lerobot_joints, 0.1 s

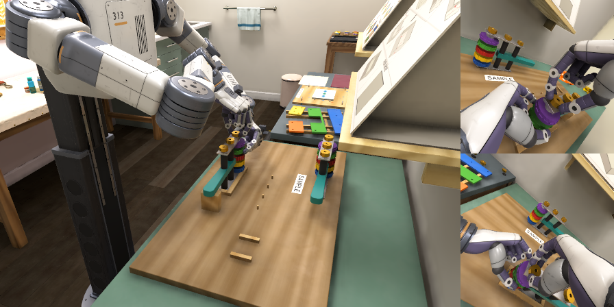R joints 67 0 -97 113 31 -105 105, 372 119 160, 0 0 -100, 100 7 0, 16, tips 15 29 124, 24 57 124, 6 61 125, -10 40 62, -21 39 56. L joints 3 60 -46 108 148 -23 -34, 374 122 103, -23 -91 -34, -97 24 0, 32, tips 15 -14 125, 15 -77 125, 6 -45 63, -10 -43 56, -22 -42 51. Torso joints 798. Base. Camera 687 -747 567, -32 83 -46, 93 36 -1
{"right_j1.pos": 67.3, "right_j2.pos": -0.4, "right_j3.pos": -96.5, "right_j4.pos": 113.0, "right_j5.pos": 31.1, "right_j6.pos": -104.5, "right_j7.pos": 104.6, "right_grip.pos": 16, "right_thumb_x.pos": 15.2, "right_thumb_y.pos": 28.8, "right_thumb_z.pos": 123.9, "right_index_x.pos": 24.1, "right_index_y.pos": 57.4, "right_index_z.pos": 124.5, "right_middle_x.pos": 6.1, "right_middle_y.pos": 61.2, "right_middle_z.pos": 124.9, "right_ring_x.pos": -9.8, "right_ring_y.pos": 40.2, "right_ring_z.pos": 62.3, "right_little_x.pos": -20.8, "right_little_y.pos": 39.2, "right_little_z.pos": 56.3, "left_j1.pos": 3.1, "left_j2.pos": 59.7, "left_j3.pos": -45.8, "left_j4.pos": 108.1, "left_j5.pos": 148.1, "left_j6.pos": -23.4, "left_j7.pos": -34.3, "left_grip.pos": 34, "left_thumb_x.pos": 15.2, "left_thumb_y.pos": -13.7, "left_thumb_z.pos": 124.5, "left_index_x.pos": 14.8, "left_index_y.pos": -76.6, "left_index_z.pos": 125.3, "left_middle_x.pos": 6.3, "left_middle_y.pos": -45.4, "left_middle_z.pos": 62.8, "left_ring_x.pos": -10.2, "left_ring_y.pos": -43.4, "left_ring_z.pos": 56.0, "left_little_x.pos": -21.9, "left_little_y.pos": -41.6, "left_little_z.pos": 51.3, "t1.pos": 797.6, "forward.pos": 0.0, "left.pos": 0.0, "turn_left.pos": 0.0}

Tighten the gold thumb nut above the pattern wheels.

{"right_j1.pos": 66.6, "right_j2.pos": -6.4, "right_j3.pos": -96.2, "right_j4.pos": 106.5, "right_j5.pos": 36.1, "right_j6.pos": -115.6, "right_j7.pos": 122.2, "right_grip.pos": 1, "right_thumb_x.pos": 17.2, "right_thumb_y.pos": 51.8, "right_thumb_z.pos": 115.9, "right_index_x.pos": 21.1, "right_index_y.pos": 46.4, "right_index_z.pos": 120.5, "right_middle_x.pos": 5.0, "right_middle_y.pos": 49.2, "right_middle_z.pos": 119.9, "right_ring_x.pos": -9.8, "right_ring_y.pos": 40.2, "right_ring_z.pos": 59.3, "right_little_x.pos": -20.1, "right_little_y.pos": 39.2, "right_little_z.pos": 54.4, "left_j1.pos": 3.0, "left_j2.pos": 59.5, "left_j3.pos": -45.7, "left_j4.pos": 107.8, "left_j5.pos": 148.1, "left_j6.pos": -23.5, "left_j7.pos": -34.5, "left_grip.pos": 18, "left_thumb_x.pos": 15.2, "left_thumb_y.pos": -26.8, "left_thumb_z.pos": 122.5, "left_index_x.pos": 16.8, "left_index_y.pos": -63.6, "left_index_z.pos": 123.3, "left_middle_x.pos": 6.3, "left_middle_y.pos": -45.4, "left_middle_z.pos": 62.7, "left_ring_x.pos": -10.3, "left_ring_y.pos": -43.4, "left_ring_z.pos": 55.9, "left_little_x.pos": -21.4, "left_little_y.pos": -41.8, "left_little_z.pos": 52.0, "t1.pos": 799.2, "forward.pos": 0.0, "left.pos": 0.2, "turn_left.pos": 0.0}
